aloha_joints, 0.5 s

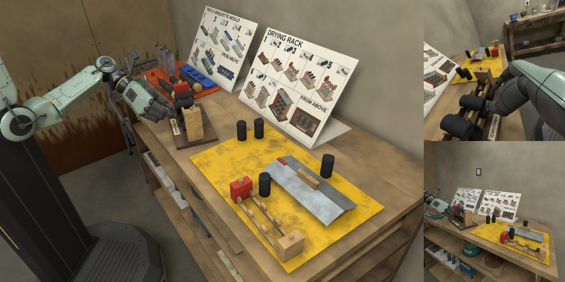R joints -73 -10 107 -55 -92 146, 387 286 103, 62 39 -68, 50 -87 -5, 21, tips 19 28 148, 20 85 150, 8 52 89, -14 49 79. Torso joints 760. Base. Camera 807 -545 656, -25 75 -61, 96 25 -9
[-1.272, -0.172, 1.861, -0.965, -1.603, 2.554, 0.18, 0.019, 0.028, 0.148, 0.020, 0.085, 0.150, 0.008, 0.052, 0.089, -0.014, 0.049, 0.079, 0.760, 0.000, 0.000, 0.000]

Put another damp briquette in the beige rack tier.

[-1.253, -0.150, 1.843, -0.967, -1.590, 2.541, 0.18, 0.019, 0.028, 0.148, 0.019, 0.084, 0.150, 0.008, 0.051, 0.089, -0.014, 0.049, 0.079, 0.760, 0.000, 0.000, 0.001]
